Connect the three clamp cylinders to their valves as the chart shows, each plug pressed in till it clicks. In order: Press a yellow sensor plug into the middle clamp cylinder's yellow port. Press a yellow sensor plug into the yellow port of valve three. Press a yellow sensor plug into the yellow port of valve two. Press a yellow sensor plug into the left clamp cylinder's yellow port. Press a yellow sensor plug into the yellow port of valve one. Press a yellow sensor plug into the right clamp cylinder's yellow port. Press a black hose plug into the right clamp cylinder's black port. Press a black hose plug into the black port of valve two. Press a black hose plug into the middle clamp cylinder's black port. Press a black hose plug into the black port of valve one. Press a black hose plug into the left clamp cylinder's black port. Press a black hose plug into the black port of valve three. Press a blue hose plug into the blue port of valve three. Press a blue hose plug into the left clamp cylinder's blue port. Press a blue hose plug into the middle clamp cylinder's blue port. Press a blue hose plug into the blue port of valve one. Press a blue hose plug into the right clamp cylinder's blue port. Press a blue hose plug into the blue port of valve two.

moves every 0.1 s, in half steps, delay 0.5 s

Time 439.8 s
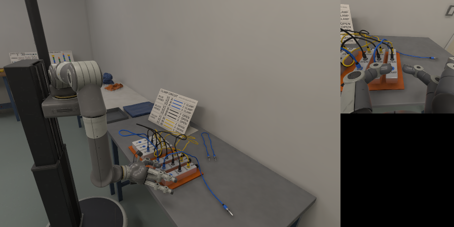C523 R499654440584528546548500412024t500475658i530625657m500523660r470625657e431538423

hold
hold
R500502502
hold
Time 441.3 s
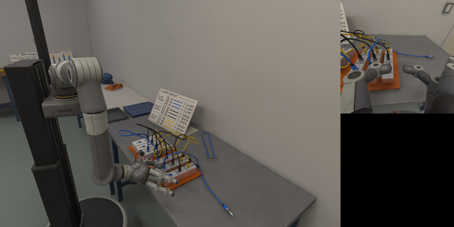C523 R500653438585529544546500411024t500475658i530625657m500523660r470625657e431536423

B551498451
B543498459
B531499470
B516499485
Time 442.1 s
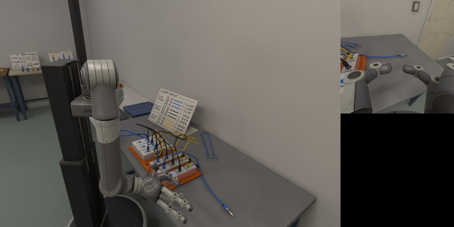C523 R520653406594529519520500402024t500475658i530625657m500523660r470625657e450536410

R506490501488500504500
R511480502477502506500
R521476507463504510500
R528474508452504516500
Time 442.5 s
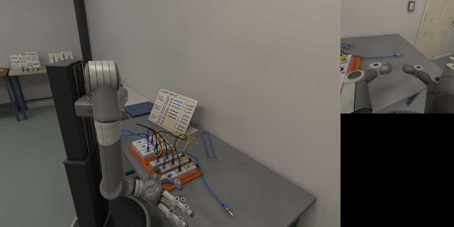C523 R521653404594529518519500402024t500475658i530625657m500523660r470625657e451536410

R532470507442506519500
R534466511437508524500e573418589
R536466510438508528500e580420609
R538468510442506532500e569428612
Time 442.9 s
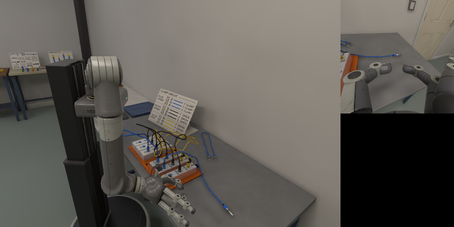C523 R522651404593533515518492402024t500475658i530625657m500523660r470625657e453532412

R538472508449506535500e551434605
R536476508455508538500e536442598
R536482510464506542500e532452600
R538488510471502545500e532462600
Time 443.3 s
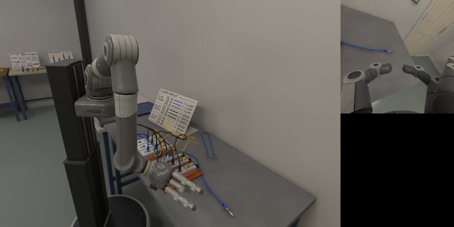C523 R529644406586549491519450415024t500475658i530625657m500523660r470625657e470511432

R540494510479498546500e534476596
R540498508487494547500
R539502506490488548500
R543506505490480550500
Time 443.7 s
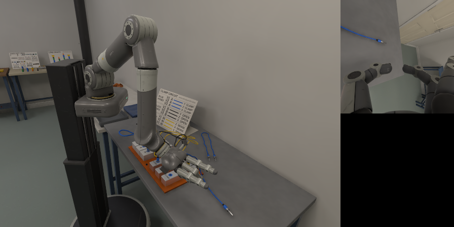C523 R536639406573561469530431435024t500475658i530625657m500523660r470625657e477501448

R545516505488470551500
R547524503488462553500
R549530502490456550500
R551534502495452547500
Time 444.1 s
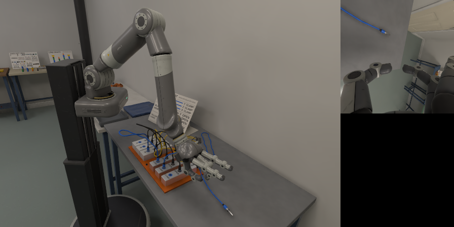C523 R543639408551576460555435447024t500475658i530625657m500523660r470625657e484495467

R549538502500452540500
R547536503505454534500
R543532503513456528500
R541528504516458524500
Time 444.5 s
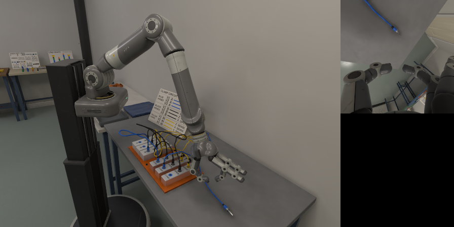C523 R553642409528588462585459468024t500475658i530625657m500523660r470625657e492501476

R538530500519460519500
R538534500523462517500
R532536499522468511500
R522538500519474507500
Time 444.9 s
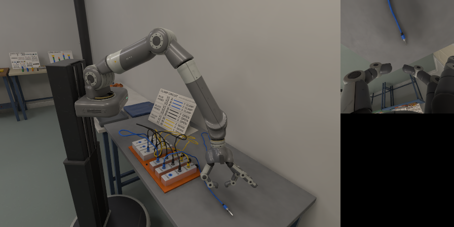C523 R563650410511594469599489503024t500475658i530625657m500523660r470625657e496514466

R514536500517480503500
R508534501514484500500
R504528499510490500500
R502522500506494501500
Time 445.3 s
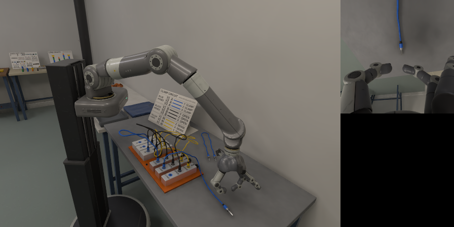C523 R573658411501599487593503536024t500475658i530625657m500523660r470625657e497535451

R502512500
R500504500
hold
hold
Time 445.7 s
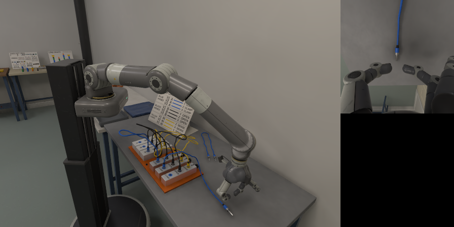C523 R575665411499600498587501549024t500475658i530625657m500523660r470625657e497547447

hold
hold
hold
hold
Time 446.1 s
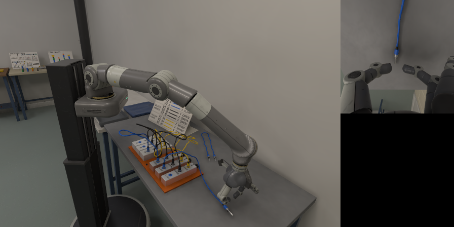C523 R576668411499600501586500551024t500475658i530625657m500523660r470625657e497552446

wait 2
R502498502
hold
R500500500
hold
R498502500
R493514509500500498500
R487528520502502498500
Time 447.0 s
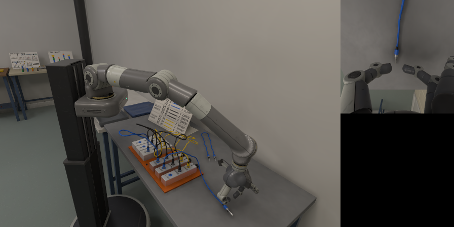C523 R576668411499600501586500551024t500475658i530625657m500523660r470625657e498552447

R484538527501504496500
R482544529499506496500
R484546525499504496500
R489548518502502498500
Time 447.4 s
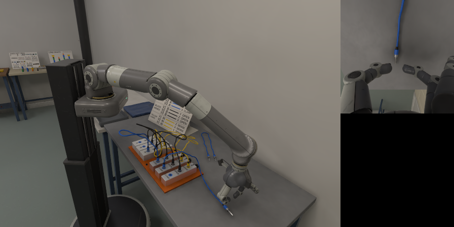C523 R576669412499600501586500551024t500475658i530625657m500523660r470625657e498552447

R493540509502502498500
R498528502
R500514500
hold
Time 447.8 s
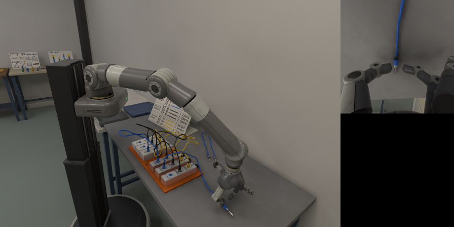C523 R572678417502600501588498548024t500475658i530625657m500523660r470625657e497550446

hold
hold
hold
hold
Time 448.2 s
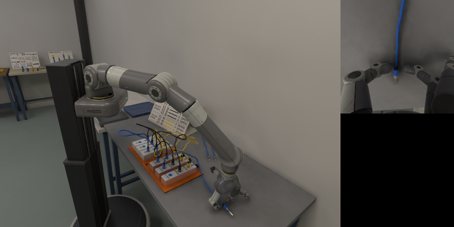C523 R571685419503600502588497547024t500475658i530625657m500523660r470625657e497554446

hold
R500498500t500506500m500495500
hold
R500498500t500506500
Rt500504500m500495500
Rt500503500m500495500
Rt500503500
Rt500503499m500495500
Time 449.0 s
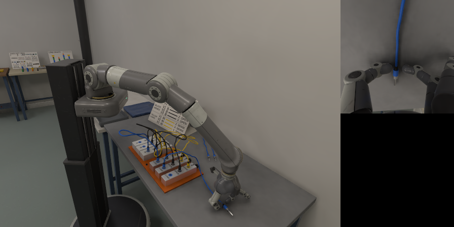C523 R571685419503600502588496547020t500477658i530625657m500521660r470625657e497554446

Rt500504499m500495500
Rt500504500
Rt500504500m500495500
Rt500501499i500499500m500496498
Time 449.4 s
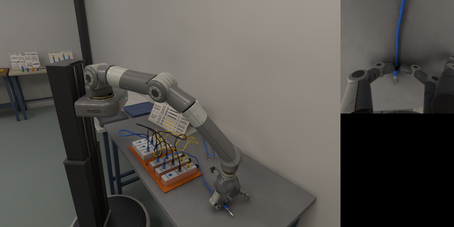C523 R571685419503600502588496547010t500482658i530625657m500515660r470625657e497554446

R500498500t500507495i500496503m500487492r500496504
R500488500t500512491i500493506m500479485r500493506
R500476500t500516490i500492506m500475483r500493506
R500462500i500492506r500492506
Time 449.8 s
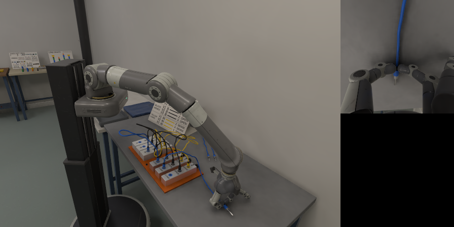C523 R571685419503600502588496547002t500485658i530625657m500511660r470625657e497554446

R498452500i500492506r500492506
R500446500t500516490i500492505r500492506
R500450500i500492505m500475482r500492505
R500460502i500492505r500492505
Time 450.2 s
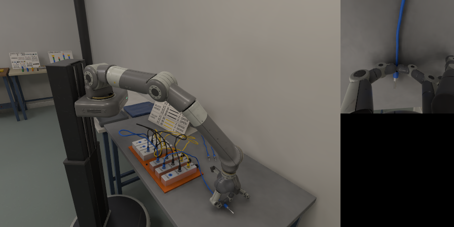C523 R571683419503600502588496547000t500486657i530620661m500509659r470620661e497553446

R500470502i500492505r500493504
R500484500i500492505r500492504
Ri500491504
R500500500i500494503r500494503
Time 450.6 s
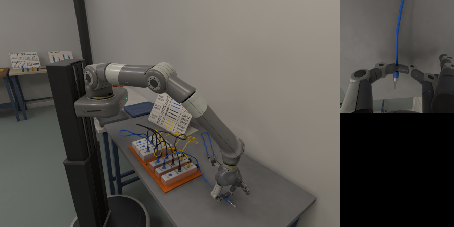C523 R571673419503600502588496547000t500487658i530610668m500509660r470611668e496544446

Ri500495502r500494503
R500496502500502500500
R500480502498510502500
R498460502498522502500
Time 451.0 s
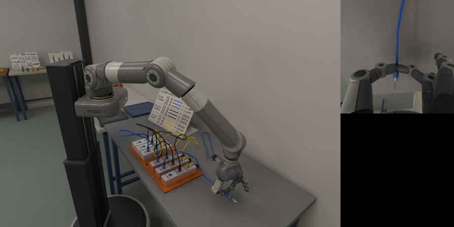C523 R571668419503600502588496547000t500487658i530601674m500509660r470602673e495539446

R497438505498536502500
R495420507499546504500
R496402511501556504500
R494392513501562504500
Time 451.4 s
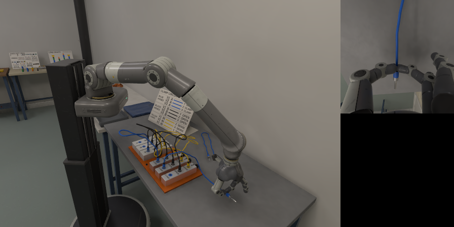C523 R571667419503600502589497546000t500487658i530595676m500509660r470596676e495539446

R492388515499564504500
R490392516500564502500
R490402516500560502500
R490412512500552502500
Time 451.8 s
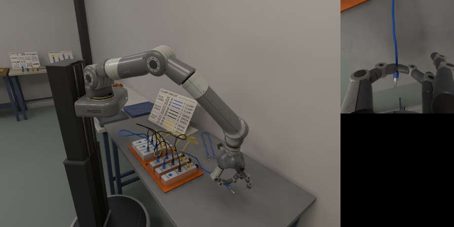C523 R570652421501600500598499518000t500487658i530595676m500509660r470595676e495528450

R492428511500542502500
R491442509500534502500
R493458509502526502500
R497470505502518500500
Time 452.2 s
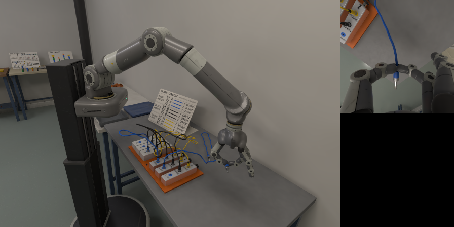C523 R569628424501600499595499469000t500487658i530595676m500509660r470595676e491511458

R498484502500510500500
R500494500
hold
hold
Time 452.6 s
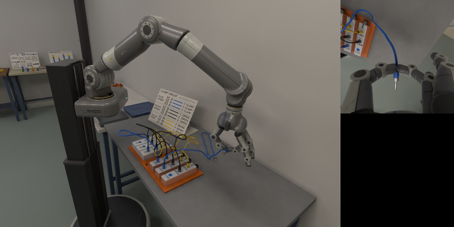C523 R567613426500600499581500442000t500487658i530595676m500509660r470595676e488501465

hold
hold
hold
B499500502
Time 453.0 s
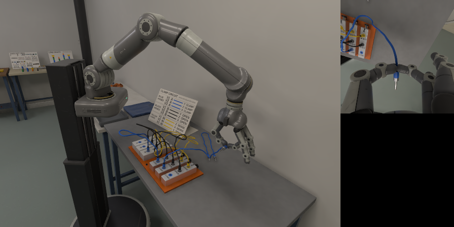C523 R567610427500600499577500437000t500487658i530595676m500509660r470595676e486499466

B492500508
B482500517
B472500522
R494490503 B464500526
B455499535
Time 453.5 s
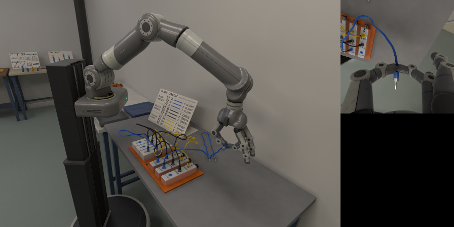C523 R567610427500600500578500437000t500487658i530595676m500509660r470595676e486499466

B448499544
R497498505 B443499551
B438498557
R500500500 B435498562
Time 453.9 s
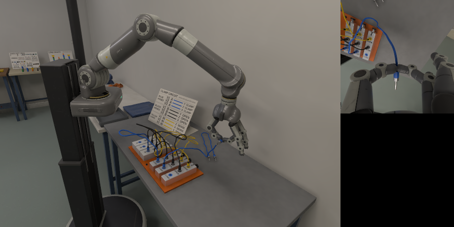C523 R561610443500600499583500445000t500487658i530595676m500509660r470595676e478499474

B434498564
B434497566
R500500500 B435497566
B438498563
